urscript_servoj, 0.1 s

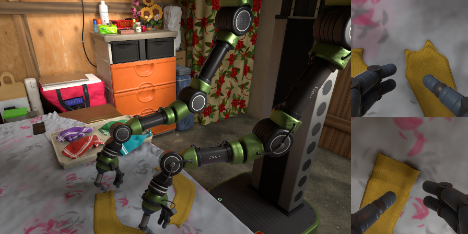R joints 2 26 58 13 -46 160, 688 -224 525, 0 0 -100, -98 -21 0, 36, tips 0 -27 145, 12 26 146, -12 26 146. L joints -21 20 67 -26 -55 -137, 623 55 524, 0 0 -100, 97 22 0, 35, tips 0 27 145, 12 -26 147, -12 -25 146. Torso joints 398. Base. Camera 874 585 1192, -48 -77 -41, -85 53 0
servoj([0.0343, 0.4575, 1.0148, 0.2270, -0.7976, 2.7895]) # right
rq_move(183) # right
set_thumb([0.000, -0.027, 0.145]) # right
set_index([0.012, 0.026, 0.146]) # right
set_middle([-0.012, 0.026, 0.146]) # right
servoj([-0.3678, 0.3555, 1.1705, -0.4565, -0.9666, -2.3951]) # left
rq_move(184) # left
set_thumb([0.000, 0.027, 0.145]) # left
set_index([0.012, -0.026, 0.147]) # left
set_middle([-0.012, -0.025, 0.146]) # left
set_torso([0.398])
set_base([0.000, 0.000, 0.0000])

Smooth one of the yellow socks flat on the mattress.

servoj([0.0317, 0.4898, 0.9032, 0.2102, -0.7143, 2.8069]) # right
rq_move(182) # right
set_index([0.012, 0.026, 0.147]) # right
set_middle([-0.012, 0.026, 0.147]) # right
servoj([-0.3570, 0.3776, 1.0795, -0.4601, -0.8939, -2.3784]) # left
rq_move(183) # left
set_middle([-0.012, -0.026, 0.146]) # left
set_base([0.000, 0.000, 0.0001])
